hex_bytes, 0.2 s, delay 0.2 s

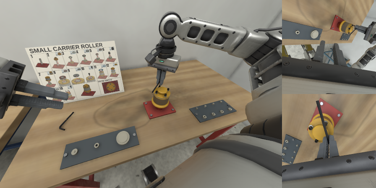R 86 258 344, 0 100 0, -87 0 50, 4. L -210 182 162, 63 71 33, 63 -71 32, 23. Base. Camera 421, 0 70 71, 100 0 0

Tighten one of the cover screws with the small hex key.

7F87D58017FC7FD267FFF800800800800800800CB9800800800
